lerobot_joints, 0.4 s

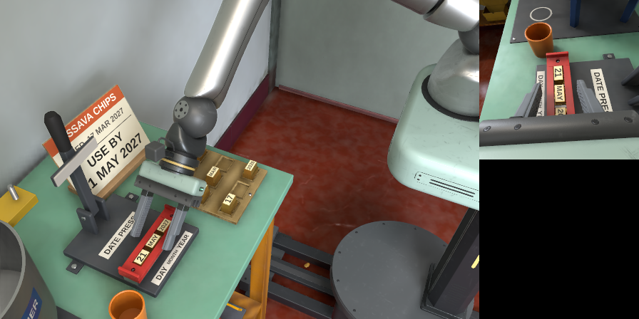R joints -7 67 47 95 43 6 69, 461 518 53, 0 77 -64, 100 0 0, 54. Torso joints 530. Camera 114 899 767, 29 -62 -72, -90 -43 0
{"j1.pos": -7.1, "j2.pos": 67.3, "j3.pos": 46.8, "j4.pos": 95.1, "j5.pos": 42.6, "j6.pos": 5.7, "j7.pos": 68.9, "grip.pos": 49, "t1.pos": 529.5}

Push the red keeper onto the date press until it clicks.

{"j1.pos": -6.9, "j2.pos": 68.4, "j3.pos": 47.2, "j4.pos": 94.9, "j5.pos": 42.3, "j6.pos": 5.1, "j7.pos": 68.2, "grip.pos": 49, "t1.pos": 529.5}
